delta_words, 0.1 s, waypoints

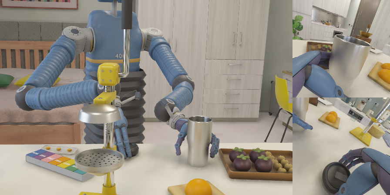R -57 444 1163, 26 96 0, 4 -1 -100, 95, tips 15 -13 141, 23 96 142, 6 97 142, -10 97 137. L 170 414 1079, -3 50 -86, -99 10 10, 93, tips 15 12 141, 23 -96 142, 6 -95 142, -10 -96 137. Camera 461, 1 22 98, 100 -2 0

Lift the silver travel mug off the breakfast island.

R right 1 tipaway 0 open 1t500500500i500500500m500500500r500500500 L right 1 up 1 near 1 tipaway 0 open 1t500500500i500500500m500500500r500500500
